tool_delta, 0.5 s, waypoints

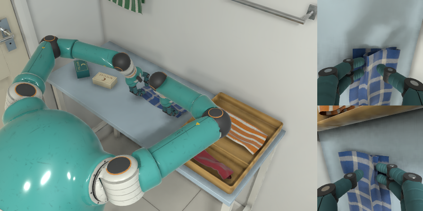R 83 934 998, 33 87 36, -57 49 -66, 22, tips 0 -21 145, 12 18 146, -12 18 147. L -61 932 1122, 33 87 37, 57 -50 65, 21, tips 0 20 145, 12 -18 146, -12 -18 146. Base. Camera 966, 1 68 73, 100 -1 0

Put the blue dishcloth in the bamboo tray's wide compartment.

R500509493495500500505t500497500i500503500m500503500 L500490494506500499506t500502501i500497500m500497500 B500500500
